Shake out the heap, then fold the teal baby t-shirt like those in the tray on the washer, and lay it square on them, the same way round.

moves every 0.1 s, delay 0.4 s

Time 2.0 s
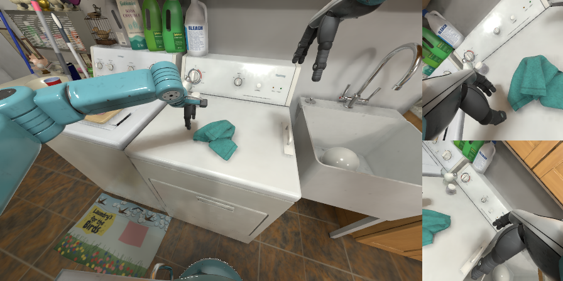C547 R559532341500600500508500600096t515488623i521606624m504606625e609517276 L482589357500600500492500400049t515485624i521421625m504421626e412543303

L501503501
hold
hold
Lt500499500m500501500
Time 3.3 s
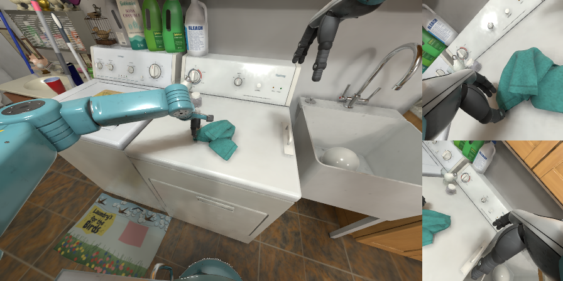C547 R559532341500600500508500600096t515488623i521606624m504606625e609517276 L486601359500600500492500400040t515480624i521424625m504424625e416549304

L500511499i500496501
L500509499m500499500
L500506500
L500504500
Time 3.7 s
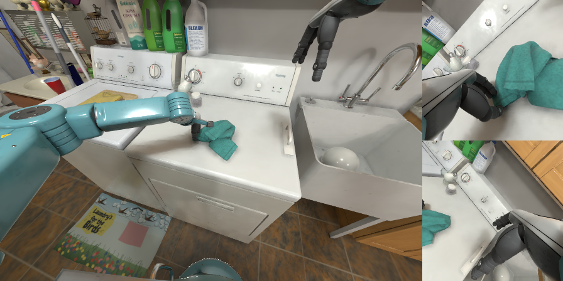C547 R559532341500600500508500600096t515488623i521606624m504606625e609517276 L486606358500600500492500400032t515475623i521428625m504427625e416552304

Lm500499500
hold
hold
L500502499t500495500i500505500m500505500
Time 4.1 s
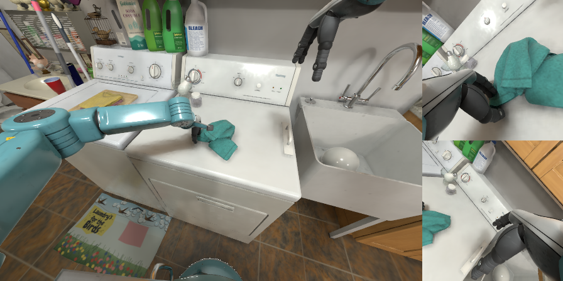C547 R559532341500600500508500600096t515488623i521606624m504606625e609517277 L486609358500600500492501400039t515480624i521426625m504426625e416554304

hold
Li500505500m500505500
Lt500496500i500505500m500505500
Li500505500m500505500
Lt500496500i500505500m500505500
Lt500496500i500505500m500505500
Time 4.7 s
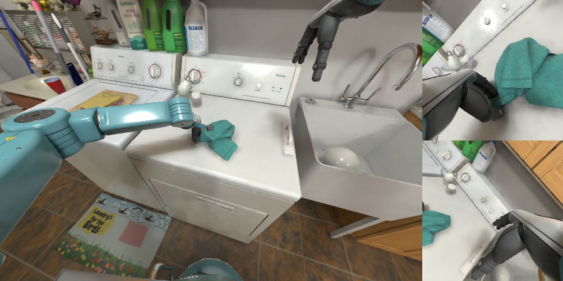C547 R559532341500600500508500600096t515488623i521606624m504606625e609517276 L486609358500600501492501400031t515476624i521430625m504430625e416554304

Lt500496500i500505500m500505500
Lt500496500i500505500m500505500
Lt500496500i500505500m500505500
Lt500496500i500505500m500505500
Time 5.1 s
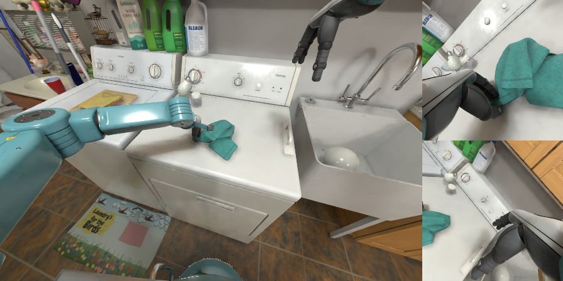C547 R559532341500600500508500600096t515488623i521606624m504606625e609517276 L486609358500600501492501400022t515473624i521436625m504436625e416554304

Lt500496500i500505500m500505500
Lt500495500i500505500m500505500
Lt500495500i500505500m500505500
Lt500495500i500505500m500505500
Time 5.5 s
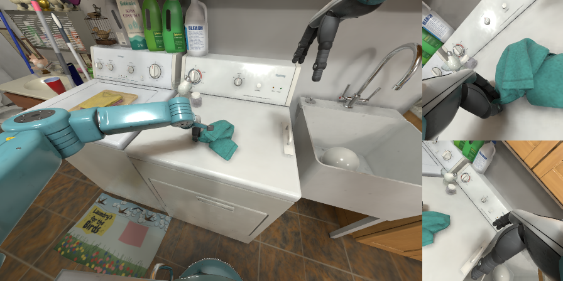C547 R559532341500600500508500600096t515488623i521606624m504606625e609517276 L486609358500600501492501400011t515468624i521442625m504443625e416554304

Lt500494500i500506499m500505500
Lt500495499i500503499m500503499
Lt501482494i499512496m500506497
Lt503470487i498520491m501510494
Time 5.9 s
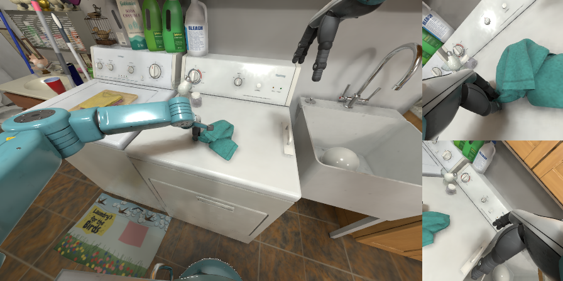C547 R559532341500600500508500600096t515488623i521606624m504606625e609517276 L486609358500600501492501400002t515465625i521446626m504448626e416554304

Lt504462481i497526487m501513493
hold
hold
hold
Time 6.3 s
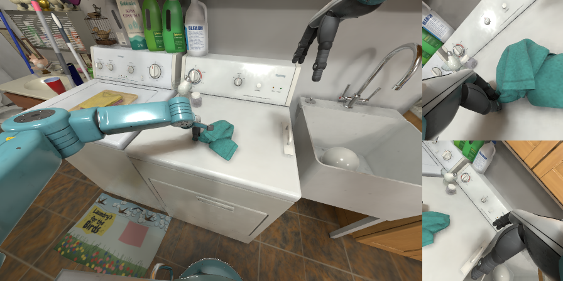C547 R559532341500600500508500600096t515488623i521606624m504606625e609517276 L486609358500600500492500400000t515464625i521448626m504451626e416554304

hold
L500499500
L500496500e500494501
L500489500
L500482500
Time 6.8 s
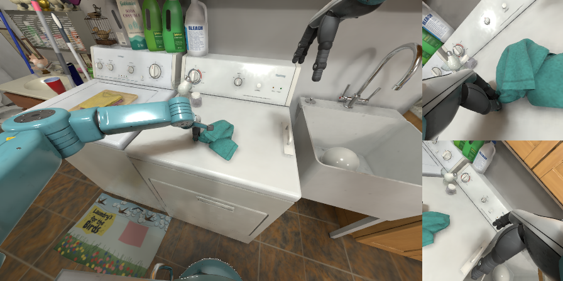C547 R559532341500600500508500600096t515488623i521606624m504606625e609517276 L486609358500600500492500400000t516464625i521449626m505453625e416554304

L501476501
L501472502
L502470501
L502469501
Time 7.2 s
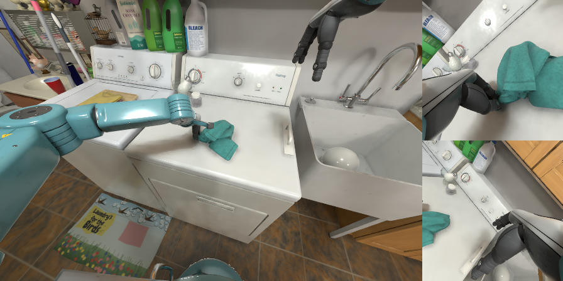C547 R559532340500600500508500600096t515488623i521606624m504606625e609517276 L486606358500600500492500400000t516463625i521449626m505454624e416552304

L502469501e504482502
L502469501e503481501
L503469501
L503469501
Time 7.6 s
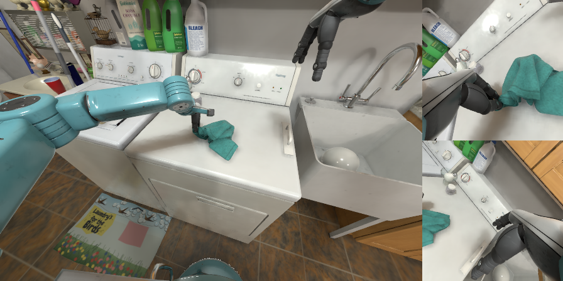C547 R559532340500600500508500600096t515488623i521606624m504606625e609517276 L486594359500600500492500400000t516463625i521449626m505454624e416547305

L503469501
L503470501
L504469501
L504469501
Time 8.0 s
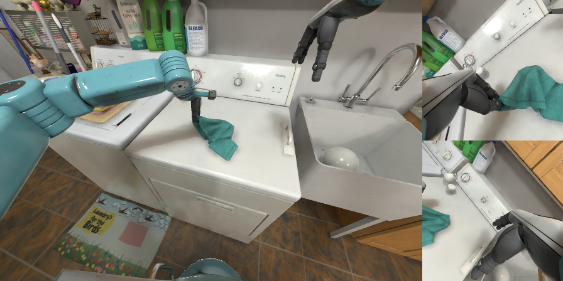C547 R559532341500600500508500600096t515488623i521606624m504606625e609517276 L487581359500600500492500400000t516463625i521449626m505454624e417540305

L504469501
L504470501e508481499
L505470501
L505471501
